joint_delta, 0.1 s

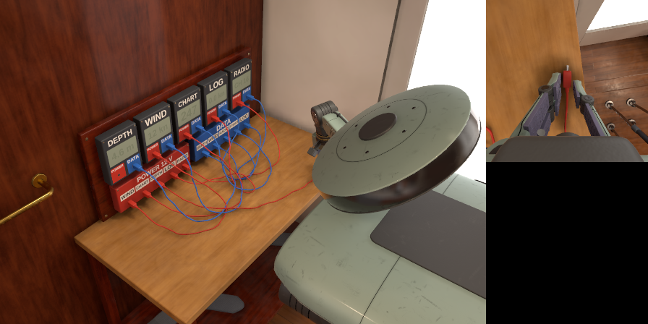R joints 89 95 -94 57 84 -84 67, 538 -642 833, -4 -24 -97, -99 16 0, 20. Torso joints 621. Base. Camera -33 556 1832, 50 -62 -61, -78 -63 0

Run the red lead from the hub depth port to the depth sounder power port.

R500495488501502512504500 B500500500
